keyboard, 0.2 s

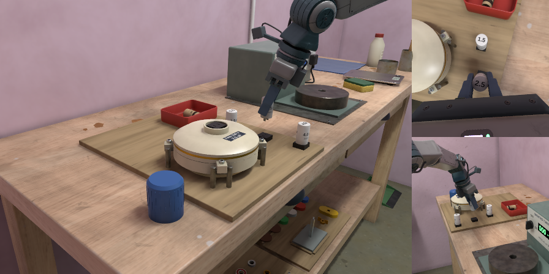R 143 243 750, -32 94 12, 37 0 93, 26. Camera 334, 1 39 92, 100 -2 0

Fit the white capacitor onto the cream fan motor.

> a12 r40 s14 x10
